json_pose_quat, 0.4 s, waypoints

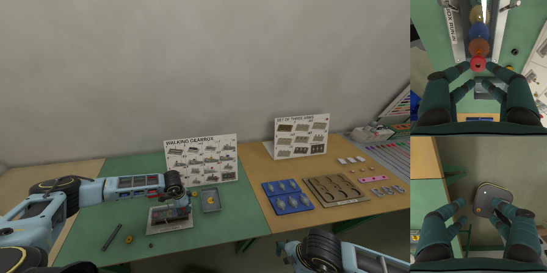R 261 -255 128, -1 0 -100, -95 -32 0, 41, tips 19 -29 131, 19 28 131, -19 28 131, -19 -29 131. L 390 162 96, 4 -13 -99, 94 34 0, 25, tips 18 20 131, 19 -22 132, -19 -14 129, -19 13 129. Base. Camera 136 16 779, 74 15 -66, 20 -98 0
{"right": {"position": [0.261, -0.255, 0.128], "rotation": [0.001, 0.812, -0.583, -0.003], "gripper": 0.041, "thumb": [0.019, -0.029, 0.131], "index": [0.019, 0.028, 0.131], "middle": [-0.019, 0.028, 0.131], "ring": [-0.019, -0.029, 0.131]}, "left": {"position": [0.390, 0.162, 0.096], "rotation": [0.055, 0.574, 0.816, -0.041], "gripper": 0.025, "thumb": [0.018, 0.020, 0.131], "index": [0.019, -0.022, 0.132], "middle": [-0.019, -0.014, 0.129], "ring": [-0.019, 0.013, 0.129]}, "base": [0.000, 0.000, 0.000]}

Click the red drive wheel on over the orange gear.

{"right": {"index": [0.019, 0.029, 0.131], "middle": [-0.019, 0.029, 0.131]}, "left": {"position": [0.388, 0.173, 0.092], "rotation": [0.058, 0.573, 0.816, -0.044], "gripper": 0.010, "thumb": [0.018, 0.014, 0.130], "index": [0.019, -0.013, 0.130], "middle": [-0.019, -0.013, 0.130], "ring": [-0.019, 0.013, 0.130]}}
